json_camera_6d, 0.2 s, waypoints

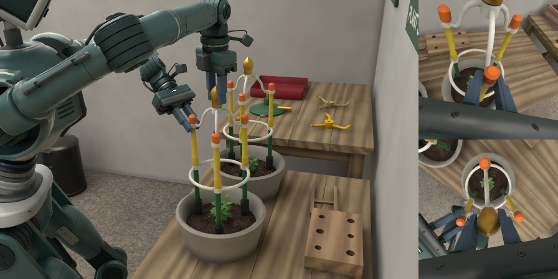R 19 -106 1023, 4 91 42, 56 33 -76, 33. L -45 -38 1106, 56 77 -31, -75 30 -59, 21. Base. Camera 776, -4 -91 -42
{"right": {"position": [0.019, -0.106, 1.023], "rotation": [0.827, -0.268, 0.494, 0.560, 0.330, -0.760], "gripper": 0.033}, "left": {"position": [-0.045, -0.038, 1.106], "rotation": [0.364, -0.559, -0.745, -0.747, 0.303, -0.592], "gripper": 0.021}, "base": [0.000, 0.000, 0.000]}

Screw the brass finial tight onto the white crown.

{"right": {"position": [0.019, -0.105, 1.023], "rotation": [0.995, -0.074, 0.074, 0.097, 0.410, -0.907], "gripper": 0.001}, "left": {"position": [-0.045, -0.038, 1.106], "rotation": [0.367, -0.559, -0.744, -0.744, 0.304, -0.596], "gripper": 0.000}, "base": [0.000, 0.000, 0.000]}
